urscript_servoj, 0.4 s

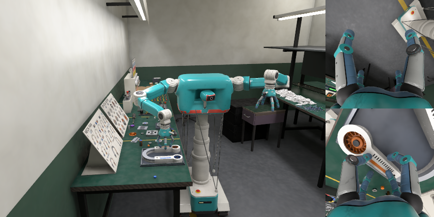R joints 61 63 -66 94 -99 80 -49, 482 -338 849, 0 -1 -100, 2 -100 1, 48, tips 0 -32 124, 30 0 123, 0 29 124, -31 0 123. L joints 65 81 -39 114 -78 107 -40, 393 360 1071, 0 0 -100, 0 -100 0, 126, tips 0 73 123, 73 0 123, 0 -73 123, -73 0 123. Torso joints 437. Base. Camera 1805 -369 1516, -96 2 -30, 2 100 -2
servoj([1.0562, 1.1001, -1.1569, 1.6356, -1.7215, 1.3981, -0.8480]) # right
rq_move(158) # right
set_thumb([0.000, -0.032, 0.124]) # right
set_index([0.030, 0.000, 0.123]) # right
set_middle([0.000, 0.029, 0.124]) # right
set_ring([-0.031, 0.000, 0.123]) # right
servoj([1.1318, 1.4082, -0.6768, 1.9816, -1.3569, 1.8598, -0.6956]) # left
rq_move(0) # left
set_thumb([0.000, 0.073, 0.123]) # left
set_index([0.073, 0.000, 0.123]) # left
set_middle([0.000, -0.073, 0.123]) # left
set_ring([-0.073, 0.000, 0.123]) # left
set_torso([0.437])
set_base([0.000, 0.000, 0.0000])

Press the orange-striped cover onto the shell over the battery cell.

servoj([1.0841, 1.1400, -1.1341, 1.6775, -1.6815, 1.4400, -0.8329]) # right
rq_move(122) # right
set_thumb([0.000, -0.039, 0.123]) # right
set_index([0.037, 0.000, 0.123]) # right
set_middle([0.000, 0.041, 0.124]) # right
set_ring([-0.037, 0.000, 0.123]) # right
servoj([1.1304, 1.4098, -0.6762, 1.9834, -1.3563, 1.8587, -0.6955]) # left
